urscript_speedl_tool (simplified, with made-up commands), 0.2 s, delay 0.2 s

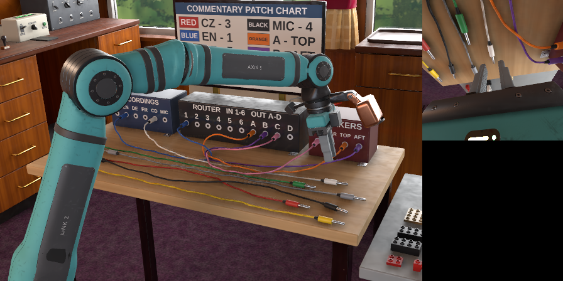R 277 564 1302, 21 97 -10, 42 0 91, 24. Camera 648, -2 36 93, 100 5 0

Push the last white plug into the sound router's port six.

speedl(in_tool([0.021, 0.000, 0.101, 0.03, 0.00, 0.09]), a=5)
rq_move(207)
